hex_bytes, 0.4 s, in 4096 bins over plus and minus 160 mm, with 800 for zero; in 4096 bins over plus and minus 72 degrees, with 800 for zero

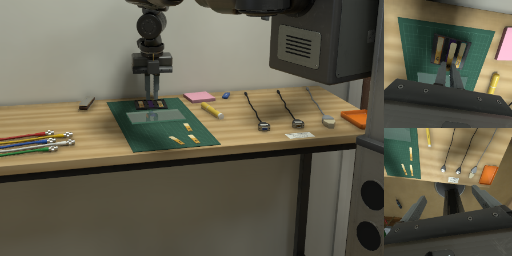R 231 249 1592, 0 100 0, 81 0 58, 110. L -108 515 1768, -1 100 7, 99 0 17, 11. Base. Camera 555, 0 33 94, 100 -1 0

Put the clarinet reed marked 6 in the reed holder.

80080080080080080000081E7F788A800800800ED3800800800
